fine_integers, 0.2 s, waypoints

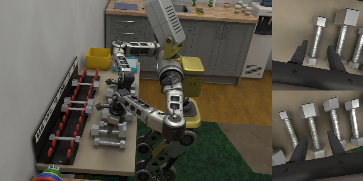R 314 97 100, 23 -21 -95, -3 -98 21, 46. L 332 318 98, 24 -2 -97, -6 -100 0, 46. Base. Camera 223 1333 942, 0 -86 -52, -100 -3 5
31443,9682,9966,29094,-86,3513,4569,33243,31760,9762,31054,-981,3832,4554,0,0,0

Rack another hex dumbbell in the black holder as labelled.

31573,9740,8566,29094,-85,3516,4569,33243,31760,8362,31053,-976,3829,4554,-2,1,4
